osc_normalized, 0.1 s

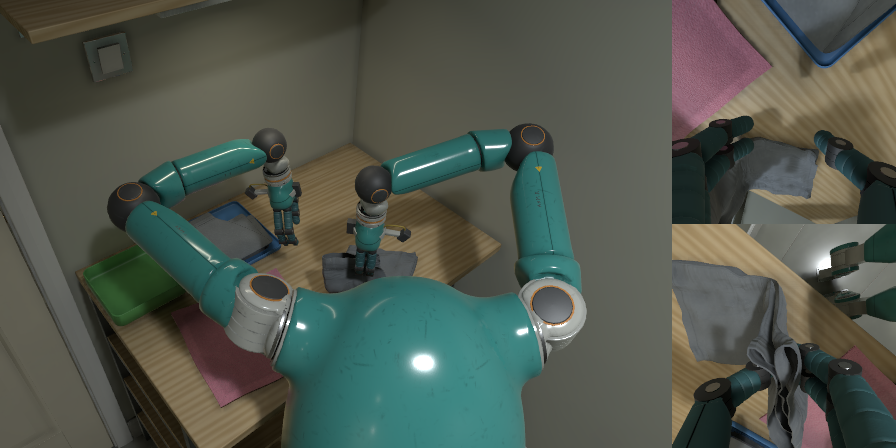R 339 41 936, 4 -1 -100, -99 17 -4, 0, tips 0 -10 145, 12 4 147, -12 5 147. L 467 206 922, -3 -20 -98, 99 -14 0, 56, tips 0 37 145, 12 -36 147, -12 -36 147. Base. Camera -494 146 1820, 74 -3 -67, 0 -100 4

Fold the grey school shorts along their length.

[0.031, -0.006, 0.029, 0.010, 0.009, 0.001, 0.99, 0.000, 0.000, 0.000, 0.000, 0.000, 0.000, 0.000, 0.000, 0.000, 0.000, 0.000, 0.000, 0.000, 0.000, 0.000, 0.11, 0.000, 0.000, 0.000, 0.000, 0.000, 0.000, 0.000, 0.000, 0.000, 0.000, 0.000, 0.000]
